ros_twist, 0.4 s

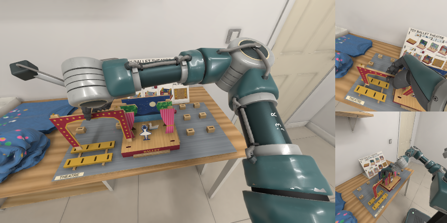R 494 130 238, 13 44 -89, 98 -17 6, 1, tips 15 37 124, 24 52 126, 6 53 125, -10 42 56, -22 42 51. Base. Head -17 40. Camera 135 -26 500, 74 -22 -64, -29 -96 0

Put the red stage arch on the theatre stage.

twist: {linear: {x: -0.042, y: -0.240, z: 0.006}, angular: {x: 0.00, y: 0.00, z: 0.00}}
gripper: {position: 0.000}
thumb: {thumb_x: 0.000, thumb_y: 0.000, thumb_z: 0.000}
index: {index_x: 0.000, index_y: 0.000, index_z: 0.000}
middle: {middle_x: 0.000, middle_y: 0.000, middle_z: 0.000}
ring: {ring_x: 0.000, ring_y: 0.000, ring_z: 0.000}
little: {little_x: 0.000, little_y: 0.000, little_z: 0.000}
cmd_vel: {linear: {x: 0.000, y: 0.000}, angular: {z: 0.000}}
head: {pan: 0.00, tilt: 0.00}
